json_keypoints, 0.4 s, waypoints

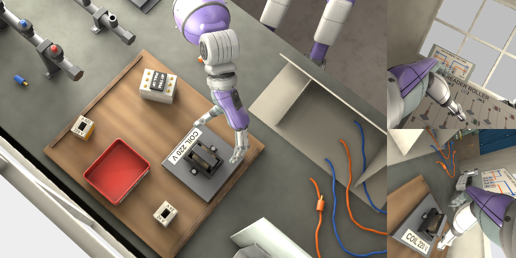R 598 -139 120, 59 -22 -78, 35 94 0, 96, tips 15 -12 123, 21 104 125, 4 106 126, -13 107 122. L 381 303 271, 37 -88 -30, -89 -25 -37, 96, tips 15 12 123, 21 -106 124, 4 -106 125, -13 -107 122. Base. Camera 913 -144 1125, -30 -5 -95, -33 94 5
{"right": {"points": [527.3, -112.6, 213.9, 577.8, -193.2, 120.5, 618.1, -84.4, 120.4], "thumb": [15.2, -12.2, 123.0], "index": [20.6, 103.9, 124.8], "middle": [3.9, 105.8, 125.6], "ring": [-12.8, 106.9, 122.0]}, "left": {"points": [336.3, 408.7, 307.0, 329.4, 288.6, 249.7, 433.0, 318.1, 292.7], "thumb": [15.0, 12.0, 123.1], "index": [21.1, -105.6, 124.2], "middle": [3.9, -106.2, 125.3], "ring": [-12.6, -106.9, 121.5]}, "base": [0.0, 0.0, 0.000]}

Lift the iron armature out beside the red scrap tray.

{"right": {"points": [527.1, -113.0, 214.0, 579.6, -188.1, 120.4, 615.8, -89.8, 120.6], "thumb": [15.5, -12.9, 123.3], "index": [17.6, 105.9, 123.8], "middle": [4.4, 63.2, 110.6], "ring": [-12.3, 71.7, 115.5]}, "left": {"points": [336.3, 408.7, 307.1, 329.4, 288.6, 249.8, 433.0, 318.1, 292.7]}}
